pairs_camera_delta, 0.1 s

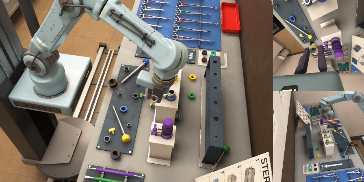R 71 25 878, -10 65 76, 93 34 -16, 24. Base. Camera 917, 0 -63 -77

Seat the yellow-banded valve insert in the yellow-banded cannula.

position x=+21 y=-43 z=+31 rotation rx=+1.0 ry=-1.6 rz=-5.1 grip=-24 | base forward=+0 left=+0 turn_left=+0.0
